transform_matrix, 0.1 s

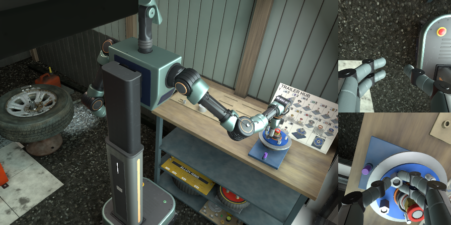R 459 -578 985, 7 4 -100, 90 43 8, 9, tips 0 -13 145, 12 13 146, -12 13 147. L 105 330 594, -2 12 -99, -8 -99 -12, 30, tips 0 24 145, 12 -23 147, -12 -23 147. Base. Camera -843 -798 2028, 64 45 -62, 61 -79 6
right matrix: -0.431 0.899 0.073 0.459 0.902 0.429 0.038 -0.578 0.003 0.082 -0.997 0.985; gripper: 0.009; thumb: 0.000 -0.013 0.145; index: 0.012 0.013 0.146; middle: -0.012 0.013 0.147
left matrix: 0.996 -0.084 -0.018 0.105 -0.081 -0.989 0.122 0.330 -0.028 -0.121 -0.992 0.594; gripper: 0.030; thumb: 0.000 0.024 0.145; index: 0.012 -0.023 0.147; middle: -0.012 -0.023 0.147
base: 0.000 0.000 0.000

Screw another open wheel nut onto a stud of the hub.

right matrix: 0.026 0.996 0.081 0.458 1.000 -0.026 0.001 -0.577 0.003 0.081 -0.997 0.985; gripper: 0.000; thumb: 0.000 -0.004 0.141; index: 0.012 0.005 0.143; middle: -0.012 0.004 0.143
left matrix: 0.996 -0.084 -0.017 0.105 -0.081 -0.989 0.124 0.331 -0.027 -0.122 -0.992 0.594; thumb: 0.000 0.024 0.146
